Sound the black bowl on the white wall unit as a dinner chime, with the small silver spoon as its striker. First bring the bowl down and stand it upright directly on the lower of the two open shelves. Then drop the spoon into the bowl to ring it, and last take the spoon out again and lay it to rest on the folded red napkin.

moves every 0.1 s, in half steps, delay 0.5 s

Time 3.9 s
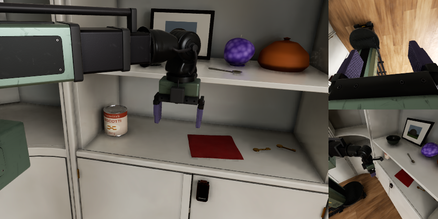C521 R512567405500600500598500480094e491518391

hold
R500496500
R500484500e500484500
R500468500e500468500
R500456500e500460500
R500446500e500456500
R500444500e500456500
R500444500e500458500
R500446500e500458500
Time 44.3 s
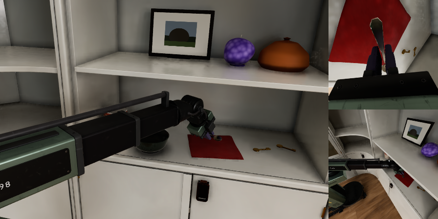C521 R547612480544577547553436555011e509575439

R512522511485502514500
R514528515480500520500
R517530518477500523500
R517526518475500524500
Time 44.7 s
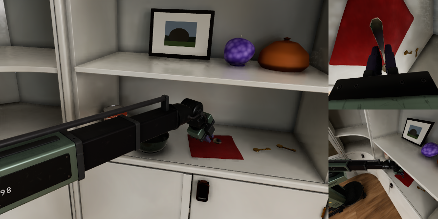C521 R547614480544577547553436555011e509577439

R513522516475500524500
R510518512477500523500
R507516507478500521500
R504512502478500521500
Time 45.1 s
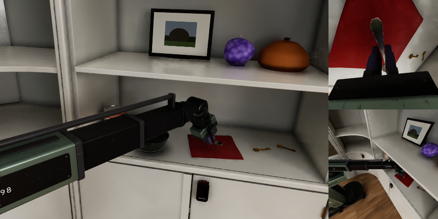C521 R550618483536586538559448562011e515577446

R503508501478500521500
R501504502482500519500
R500502500485500514500
R500500500489500509500
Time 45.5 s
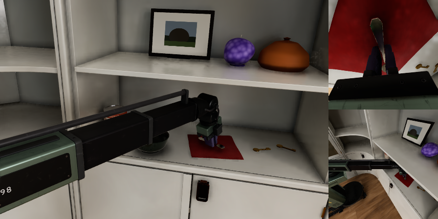C521 R553623486520596520566472569011e526577458

hold
R500500500498500501500
hold
hold
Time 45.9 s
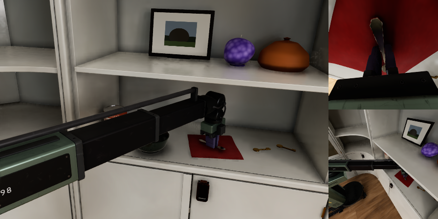C521 R553626486504600505569493572011e534577466

R500500500500500500515
hold
hold
hold
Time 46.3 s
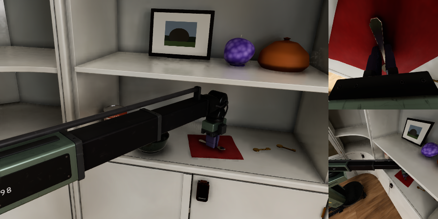C521 R553626486500600500569500572011e536577468

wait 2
R500500500503500498500
R500500500507500493500
R500498500511500488500
R500496500518500481500
R500492500523500477500
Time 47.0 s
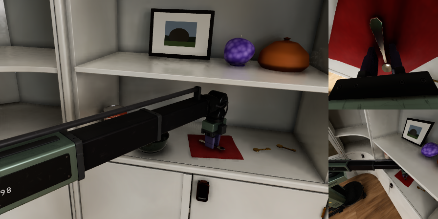C521 R553626486500600500569500572026e536577468

R500488500525500476500
R500484500525500476500
R499480498525500476500
R492480491522500479500
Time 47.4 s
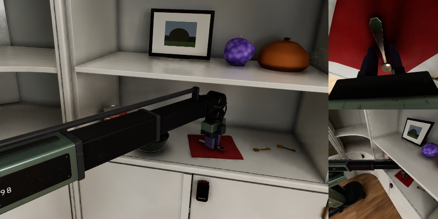C521 R553626486505600505569493572026e534577466

R479480478518500481500
R460486461513500487504
R444492444
R434496433503500498510
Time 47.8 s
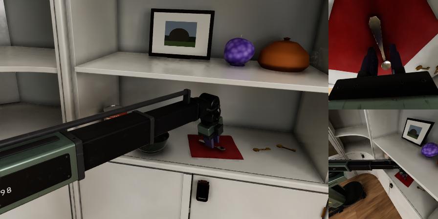C521 R553623486522595523566468568026e525577457

R431498428
R431500428500500500507
R431502428500500500500
R429500429500500500507
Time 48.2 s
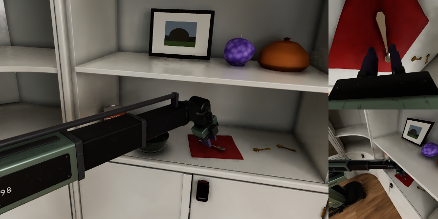C521 R548619481534587536560450563026e514577446

R429500429500500500500
R431500428500500500506
R431500428
R432500430502500499507
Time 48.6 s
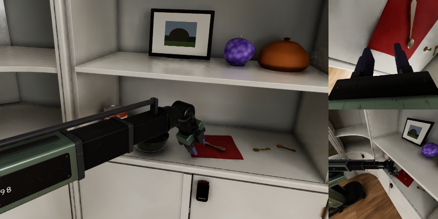C521 R533619466535586537560449562043e499577430

R433500431
R443500442500500500507
R459500460
R477500477
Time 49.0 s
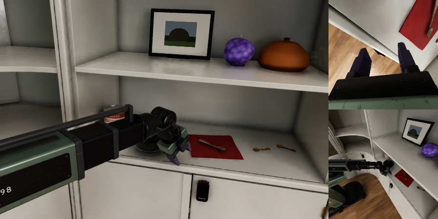C521 R518618449536585538559448561056e483577413

R492500491
hold
hold
hold
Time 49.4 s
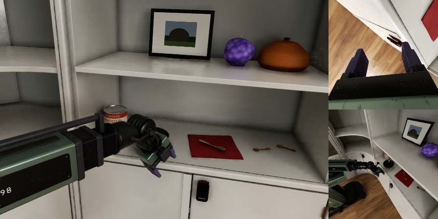C521 R503618434537585539559447561070e468577398

hold
hold
hold
hold
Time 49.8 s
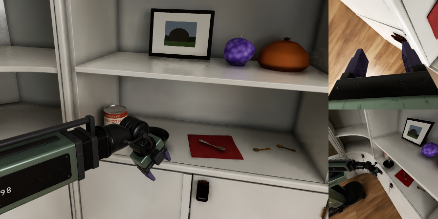C521 R500618431537585538559447561070e465577395

hold
hold
hold
hold
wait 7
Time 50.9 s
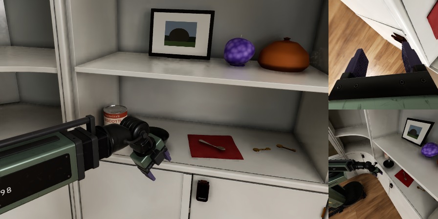C521 R500618431537585538559447561070e465577395

done
